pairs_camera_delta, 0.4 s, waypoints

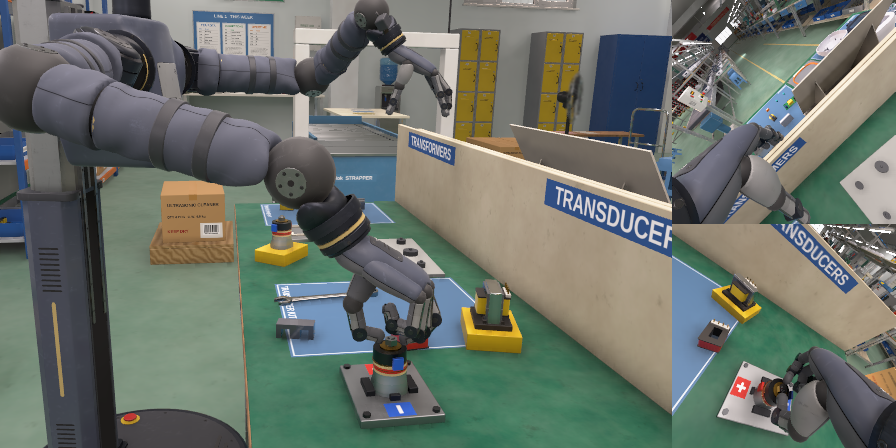R 62 137 674, -3 97 24, 100 3 0, 6, tips 18 32 106, 18 62 108, 7 44 73, -10 40 65, -22 40 58. L 173 -241 1284, -2 97 24, -100 -3 1, 96, tips 15 12 123, 21 -106 124, 4 -106 125, -13 -107 122, -28 -104 102. Base. Camera 358, 2 -97 -24

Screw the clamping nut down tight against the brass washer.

R: position x=+2 y=+0 z=+1 rotation rx=+0.8 ry=-33.5 rz=-8.5 grip=+1 thumb thumb_x=+0 thumb_y=+0 thumb_z=+0 middle middle_x=+0 middle_y=+0 middle_z=+0 ring ring_x=+0 ring_y=+0 ring_z=+2 little little_x=+0 little_y=+0 little_z=+0 | L: position x=+0 y=+0 z=+0 | base forward=+0 left=+0 turn_left=+0.0
